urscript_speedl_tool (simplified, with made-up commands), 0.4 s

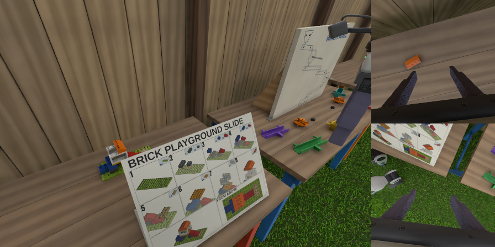R 352 229 321, 0 100 0, 68 0 73, 90. L -640 409 274, 1 100 -1, 88 0 47, 86. Base. Camera 552, 0 56 83, 100 0 0

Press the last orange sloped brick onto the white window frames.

right: speedl(in_tool([0.000, 0.000, 0.000, 0.00, 0.00, 0.00]), a=5)
right: rq_move(75)
left: speedl(in_tool([0.016, -0.121, 0.165, -0.01, 0.00, -0.53]), a=5)
left: rq_move(83)
set_base([0.000, 0.000, 0.000])
